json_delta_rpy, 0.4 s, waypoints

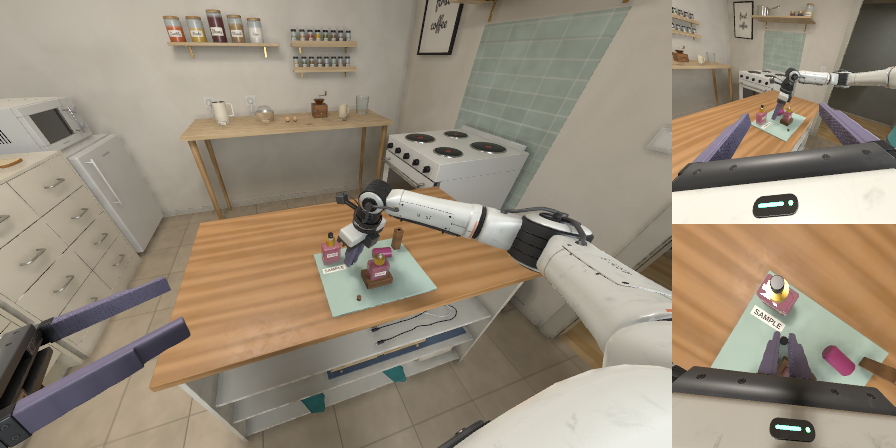R 567 -279 852, 24 7 -97, 29 -96 0, 15. L 402 98 1085, 33 -94 -10, -89 -35 29, 128. Camera 149 -36 1354, 72 -33 -60, -42 -91 0

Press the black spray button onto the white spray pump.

{"right": {"position": {"x": -40.1, "y": -31.7, "z": 73.9}, "rotation": {"roll": 0.1, "pitch": 0.2, "yaw": 0.0}, "grip": 0.00}, "left": {"position": {"x": -0.3, "y": -0.1, "z": 0.1}}}
